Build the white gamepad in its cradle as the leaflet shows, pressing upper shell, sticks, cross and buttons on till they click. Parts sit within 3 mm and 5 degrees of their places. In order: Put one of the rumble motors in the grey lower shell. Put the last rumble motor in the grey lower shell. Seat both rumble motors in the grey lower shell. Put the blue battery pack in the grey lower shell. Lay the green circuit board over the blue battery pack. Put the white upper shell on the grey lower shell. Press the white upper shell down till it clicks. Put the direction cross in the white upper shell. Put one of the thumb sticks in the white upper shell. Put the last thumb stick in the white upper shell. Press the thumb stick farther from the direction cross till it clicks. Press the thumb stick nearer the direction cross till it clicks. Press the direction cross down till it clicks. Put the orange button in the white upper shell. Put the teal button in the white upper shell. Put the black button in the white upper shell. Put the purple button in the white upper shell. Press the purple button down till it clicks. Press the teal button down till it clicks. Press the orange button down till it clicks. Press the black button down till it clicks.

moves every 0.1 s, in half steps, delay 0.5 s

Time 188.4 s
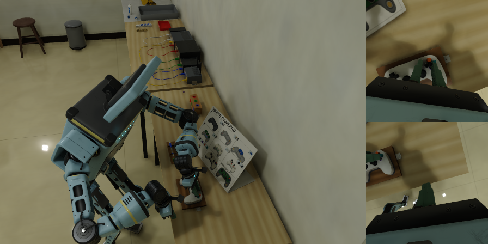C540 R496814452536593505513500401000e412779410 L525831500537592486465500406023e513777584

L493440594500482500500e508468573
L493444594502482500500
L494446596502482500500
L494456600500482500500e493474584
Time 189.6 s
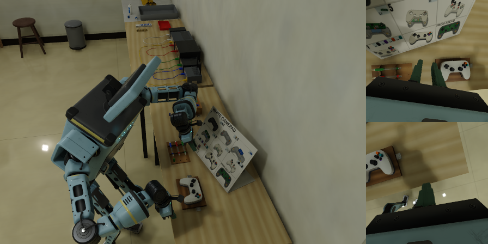C540 R496814452536593505513500401000e412779410 L521800557540591499498500400023e512759633

L526498608500482500500e423486580
L517498610500482500500e418488574
L509500609500484498500
L501502608502484498500
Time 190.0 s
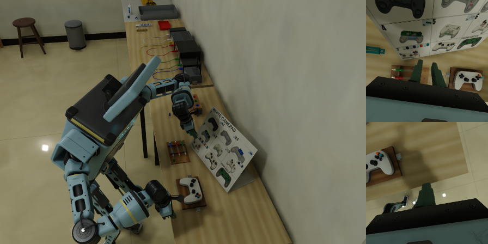C540 R496814452536593505513500401000e412779410 L525800581540591506513500401023e500757654

L493500610502484500500
L487500609500484500500
L479500609500484498500e395476538
L472500606500484498500e393484530
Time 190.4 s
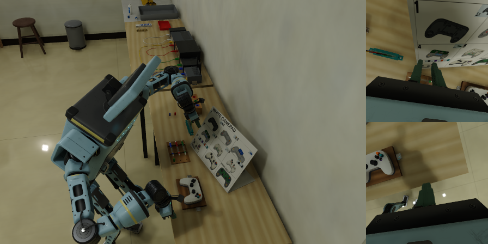C540 R496814453536593505513500401000e412778410 L528800602539591510525500403023e487755667

L464500603500482500500e392480522
L458500601500482500500e395480512
L450500600502482500500
L456498599502480500500
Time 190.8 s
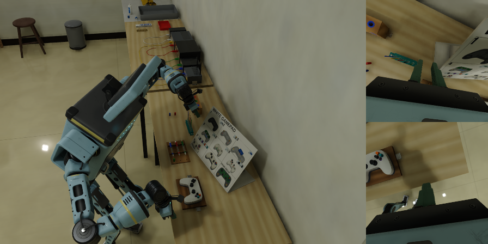C540 R496814452536593505513500401000e412779410 L526800629538591516538500408023e459749682

L468500602500480500500
L482500607500480500500e438494493
L487502609500480500500e456498493
L491506610500482500500e470498494
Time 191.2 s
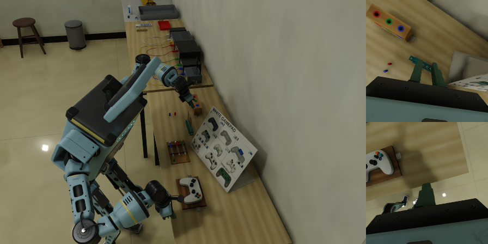C540 R496814452536593505513500401000e412778410 L516800651536591521551500414023e435745685

L491510610502482500500e476502496
L490520608502480500500e484508499
L492532604500482498500
L492542600500482498500
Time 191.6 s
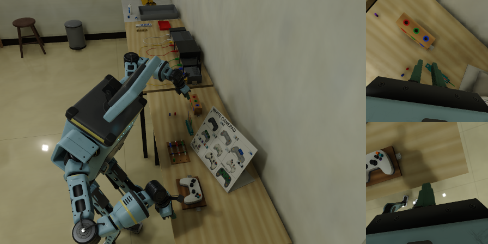C540 R496814452536593505513500401000e412779410 L511800674532591526563500422023e421743684

L492550596502482500500
L493556592502484500500e520516506
L493560590502484500500e524524506
L493560590500484500500e530524506
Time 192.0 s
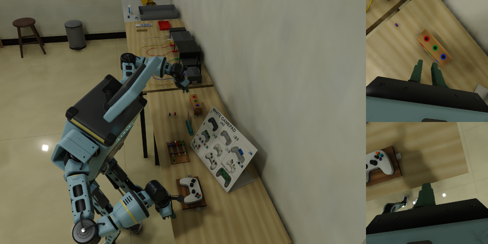C540 R496814452536593505513500401000e412778410 L509804698529591530573500432023e417744683

L493560590500484498500e538522507
L493558588502484498500e538520505
L494554580502484500500e542524503
L495542564500488500500e540524503
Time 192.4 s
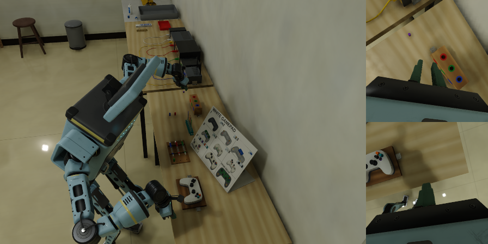C540 R496814452536593505513500401000e412779410 L507816719524591534582500442023e421747684

L499528544500492500500
L500514522
L502506506
hold
